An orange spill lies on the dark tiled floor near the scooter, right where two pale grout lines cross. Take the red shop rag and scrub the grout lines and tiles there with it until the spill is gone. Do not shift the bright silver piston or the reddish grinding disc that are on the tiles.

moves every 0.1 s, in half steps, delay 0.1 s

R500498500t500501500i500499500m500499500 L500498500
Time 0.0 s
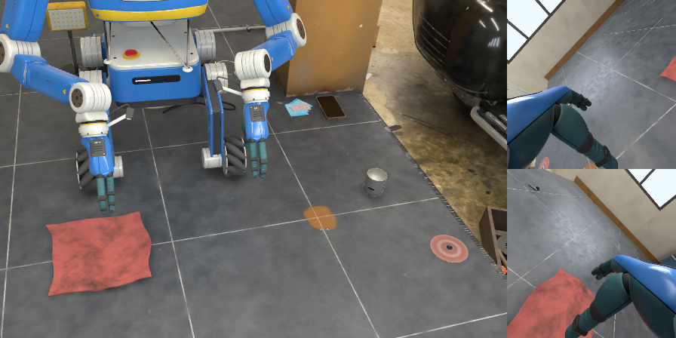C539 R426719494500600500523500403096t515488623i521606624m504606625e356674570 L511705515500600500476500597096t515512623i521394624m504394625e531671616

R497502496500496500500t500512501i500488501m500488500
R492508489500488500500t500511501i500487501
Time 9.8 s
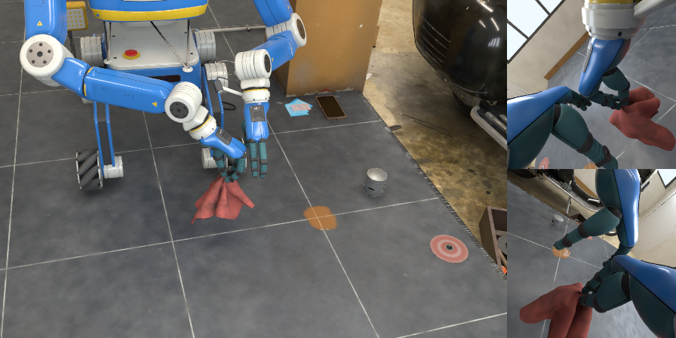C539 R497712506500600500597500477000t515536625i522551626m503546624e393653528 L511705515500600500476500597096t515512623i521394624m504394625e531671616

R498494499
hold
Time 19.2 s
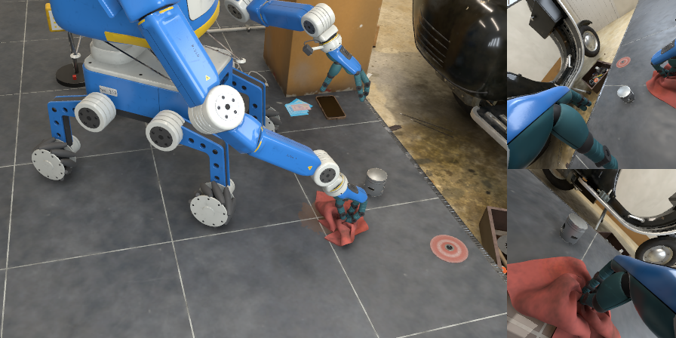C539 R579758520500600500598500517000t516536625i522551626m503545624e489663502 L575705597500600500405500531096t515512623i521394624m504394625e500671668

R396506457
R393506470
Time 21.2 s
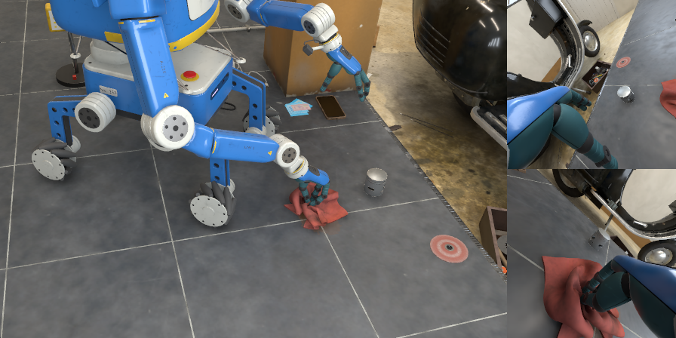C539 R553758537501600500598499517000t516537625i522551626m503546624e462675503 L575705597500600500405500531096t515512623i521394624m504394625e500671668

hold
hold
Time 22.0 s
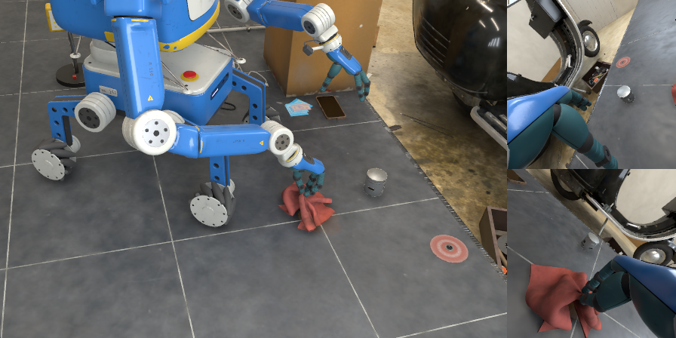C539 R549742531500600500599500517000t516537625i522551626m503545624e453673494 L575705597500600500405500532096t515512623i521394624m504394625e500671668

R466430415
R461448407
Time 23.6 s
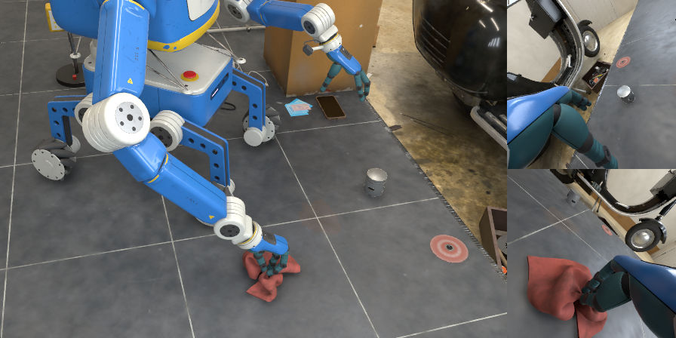C539 R524755471500600500598500517000t516537625i522551626m503545624e445646462 L575705596500600500405500531096t515512623i521394624m504394625e500671668

hold
hold
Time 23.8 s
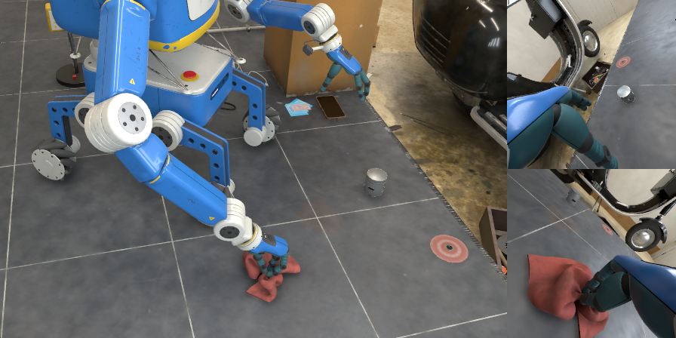C539 R524756471500600500598500517000t516537625i522551626m503545624e446646462 L575705596500600500405500531096t515512623i521394624m504394625e500671668

hold
hold
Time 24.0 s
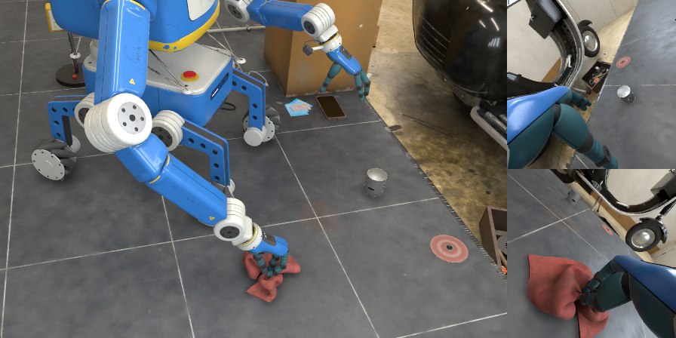C539 R524756471499600500598501517000t516537625i522551626m503545624e446646462 L575705597500600500405500531096t515512623i521394624m504394625e500671668

hold
R500498502
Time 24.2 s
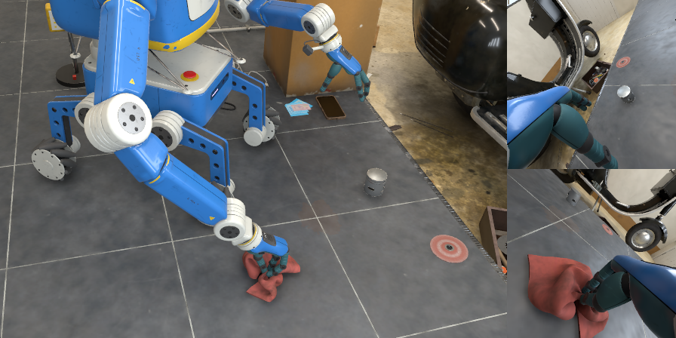C539 R524756471499600500598501517000t516537625i522551626m503545624e446646462 L575705597500600500405500531096t515512623i521394624m504394625e500671668

hold
hold
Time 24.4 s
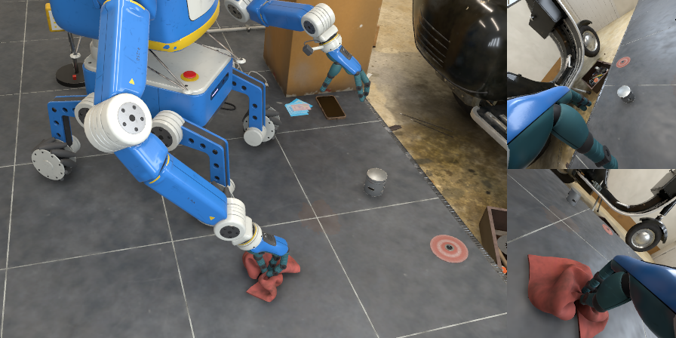C539 R524756472499600500598501517000t516537625i522551626m503545624e446646462 L575705597500600500405500531096t515512623i521394624m504394625e500671668

hold
Rt503535483i496475488m502494496
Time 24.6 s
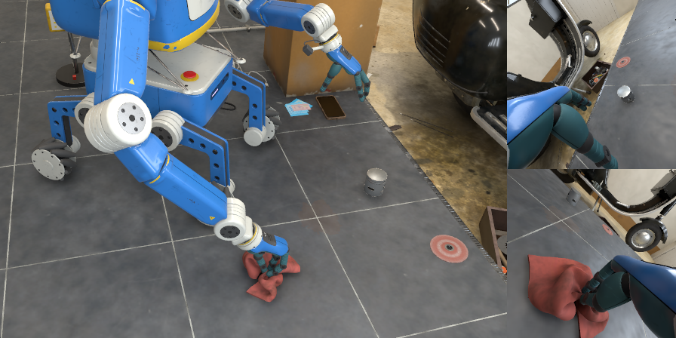C539 R524756472499600500598501517000t516537625i522551626m503545624e446646462 L575705597500600500405500531096t515512623i521394624m504394625e500671668

Rt501519492i498492496m501504499
Rt499499499i499507499m500513501
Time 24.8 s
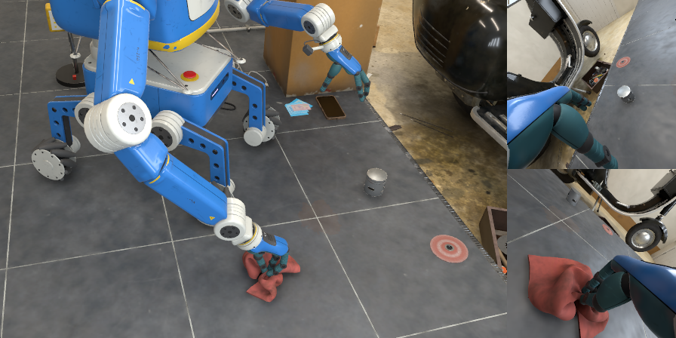C539 R524756472499600500598501517000t517536625i522551626m505546624e446646462 L575705597500600500405500531096t515512623i521394624m504394625e500671668

R500498500t498492499i499514500m499518501
Rt498489500i500515499m499518501
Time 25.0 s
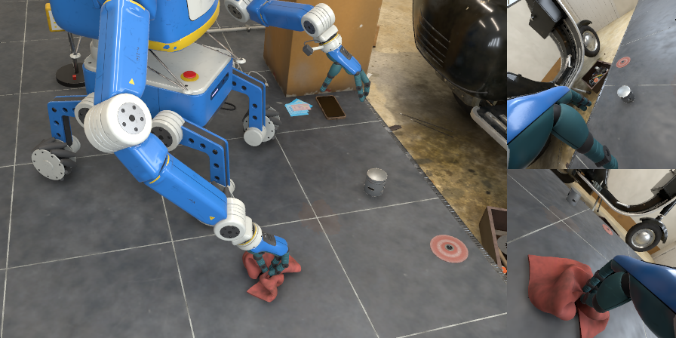C539 R524756472499600500598501517003t516537624i521557626m504554624e446646462 L575705597500600500405500531096t515512623i521394624m504394625e500671668

Rt499489501i500511499m500514501
Rt500496501i500507499m500509501
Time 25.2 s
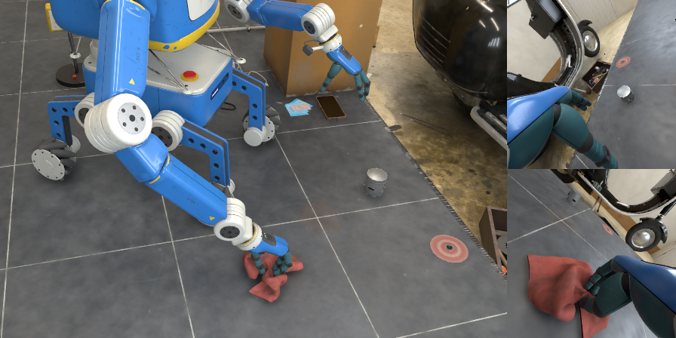C539 R524756472499600500598501517021t515530624i521566626m504565624e446646462 L575705597500600500405500531096t515512623i521394624m504394625e500671668

Ri500501499
R500492500t500489500i500510500m500516500
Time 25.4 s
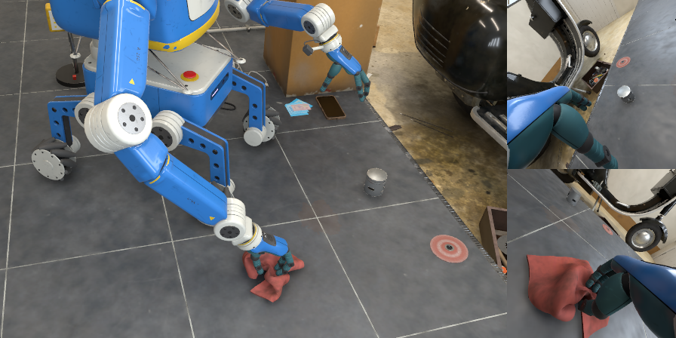C539 R524756472499600500598501517028t515527625i521569625m504570625e446646462 L575705597500600500405500531096t515512623i521394624m504394625e500671668

R500482500t500487500i500510501m500518499
R500468500m501516499
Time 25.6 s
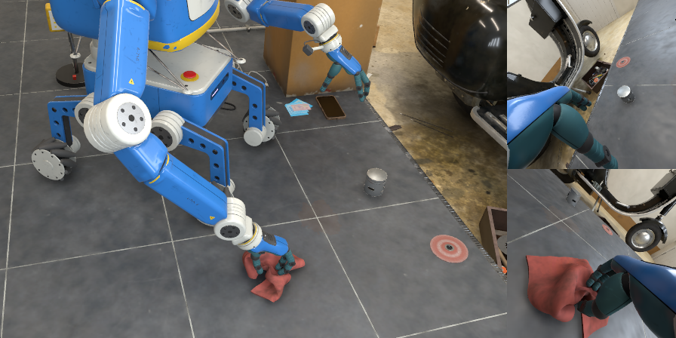C539 R524755472499600500598501517039t515522625i521574625m504578625e446646462 L575705597500600500405500531096t515512623i521394624m504394625e500671668

R500452500m500501500
R500434500m500494501
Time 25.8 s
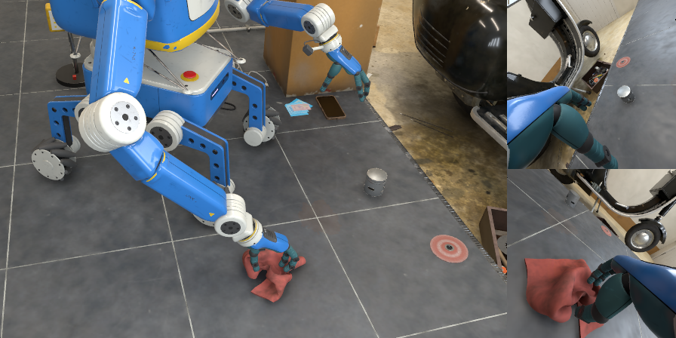C539 R524751472499600500598501517053t515515625i521579626m504588624e443646462 L575705597500600500405500531096t515512623i521394624m504394625e500671668

R500414500m500492501
R500402500
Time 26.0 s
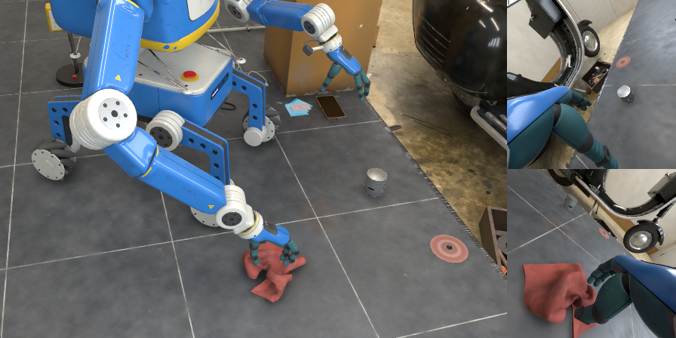C539 R524744471499600500598501517052t515514625i521579626m504583625e440643460 L575705597500600500405500531096t515512623i521394624m504394625e500671668

R498394500
R500400502
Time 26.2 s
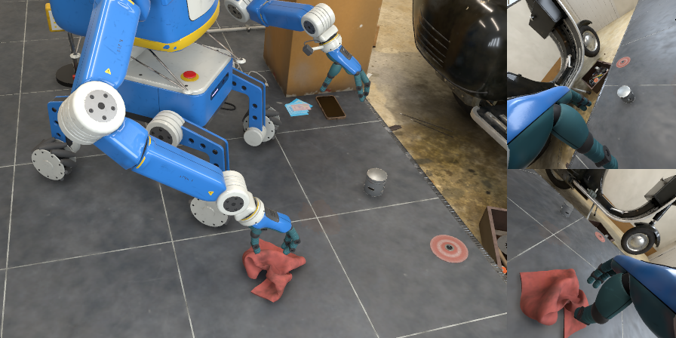C539 R524734471500600500598501517051t515514625i521579626m504580625e435639458 L575705597500600500405500531096t515512623i521394624m504394625e500671668

R500412502
R500440502
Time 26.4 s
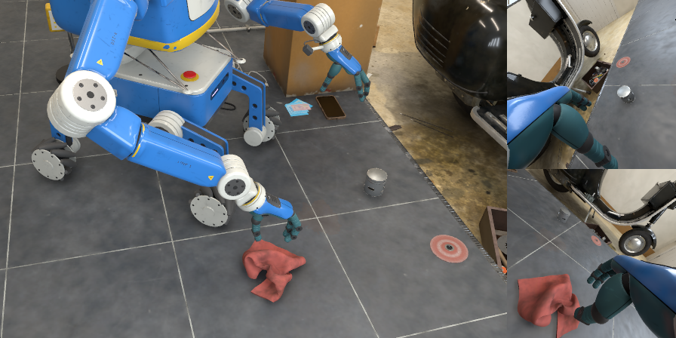C539 R524724472500600499598500517051t515514625i521579626m504580625e433632455 L575705597500600500405500531096t515512623i521394624m504394625e500671668

R500470500
R500492500
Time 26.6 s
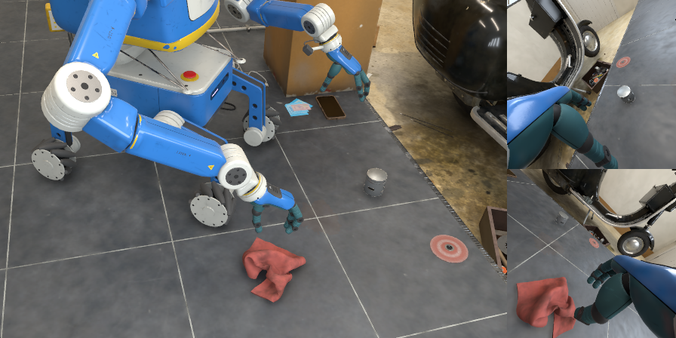C539 R524718472499600500598501517051t515514625i521579626m504580625e431628454 L575705597500600500405500531096t515512623i521394624m504394625e500671668

hold
hold
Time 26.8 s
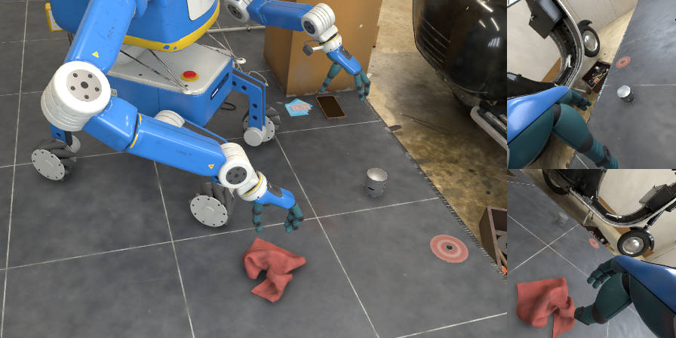C539 R524718471499600500598501517051t515514625i521579626m504580625e431627454 L575705597500600500405500531096t515512623i521394624m504394625e500671668

hold
hold
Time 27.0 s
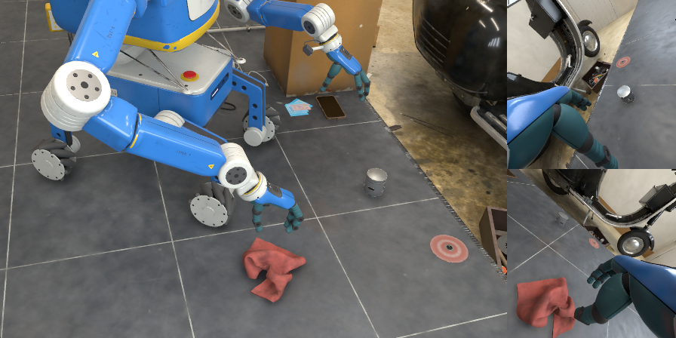C539 R524718471499600500598501517051t515514625i521579626m504580625e431627454 L575705597500600500405500531096t515512623i521394624m504394625e500671668

hold
hold
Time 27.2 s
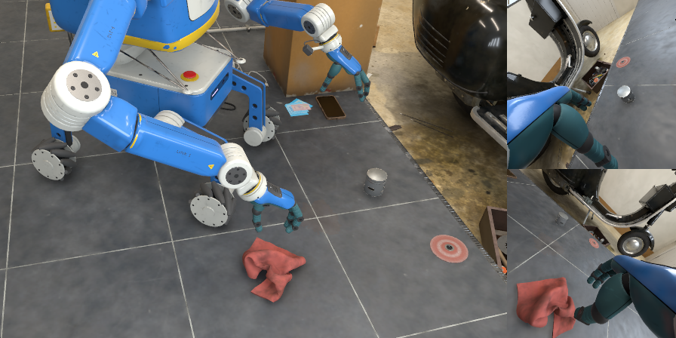C539 R524718471499600500598501517051t515514625i521579626m504580625e431627454 L575705597500600500405500531096t515512623i521394624m504394625e500671668

hold
hold
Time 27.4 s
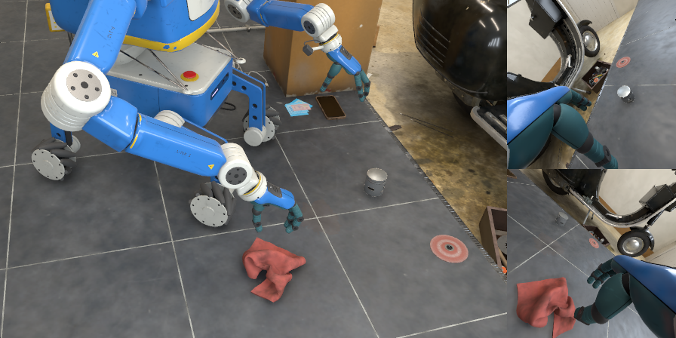C539 R524718471499600500598501517051t515514625i521579626m504580625e431627454 L575705597500600500405500531096t515512623i521394624m504394625e500671668

hold
hold
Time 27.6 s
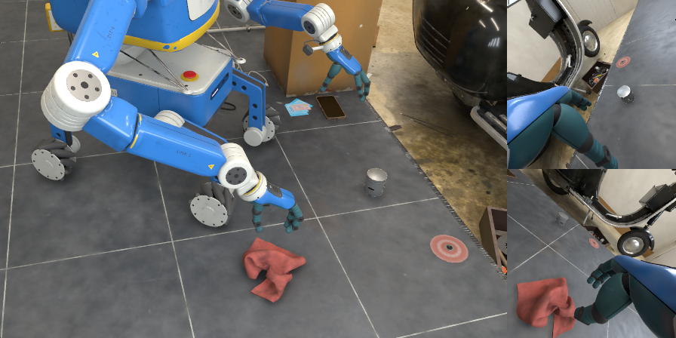C539 R524718471499600500598501517051t515514625i521579626m504580625e431627454 L575705597500600500405500531096t515512623i521394624m504394625e500671668

hold
hold
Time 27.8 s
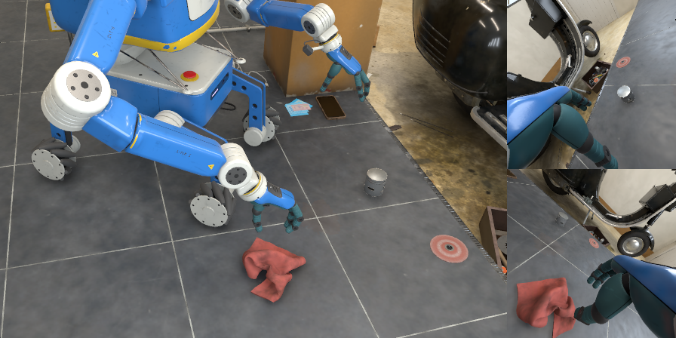C539 R524718471499600500598501517051t515514625i521579626m504580625e431627454 L575705597500600500405500531096t515512623i521394624m504394625e500671668

hold
hold
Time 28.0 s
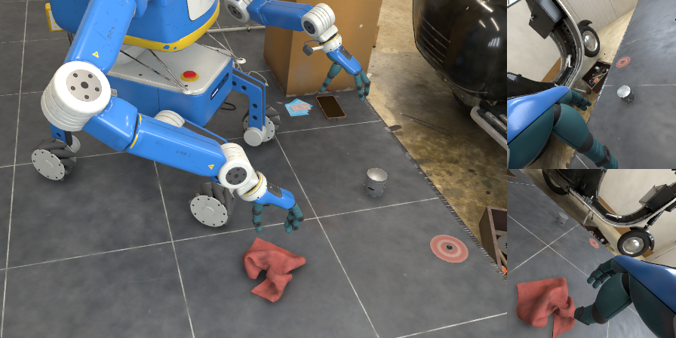C539 R524718471499600500598501517051t515514625i521579626m504580625e431627454 L575705597500600500405500531096t515512623i521394624m504394625e500671668

done
